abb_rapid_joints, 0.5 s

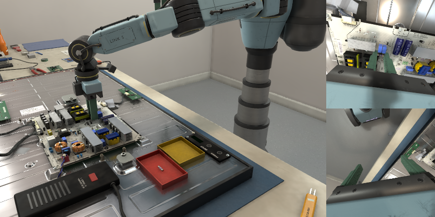R joints 105 -1 -85 76 -76 98 -101, 414 81 1104, 0 0 -100, 0 100 0, 110. L joints 86 43 -113 37 110 -72 33, 554 510 862, 1 -1 -100, -66 75 -2, 19. Torso joints 278. Camera 170 1226 1245, 19 -88 -43, -98 -20 -3
T_ROB_R: MoveAbsJ [105.3,-1.4,-85.1,76.0,-76.1,97.9,-101.0], vmax, fine, tool0;
T_ROB_R: g_MoveTo 110.0;
T_ROB_L: MoveAbsJ [86.3,43.5,-112.7,37.1,109.8,-72.3,32.7], vmax, fine, tool0;
T_ROB_L: g_MoveTo 19.3;
Set_torso [278.0];

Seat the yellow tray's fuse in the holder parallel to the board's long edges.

T_ROB_R: MoveAbsJ [104.9,-1.3,-85.4,76.3,-76.4,97.5,-100.8], vmax, fine, tool0;
T_ROB_L: MoveAbsJ [87.1,43.2,-115.9,37.1,112.5,-71.2,32.3], vmax, fine, tool0;
T_ROB_L: g_MoveTo 34.3;
Set_torso [282.2];
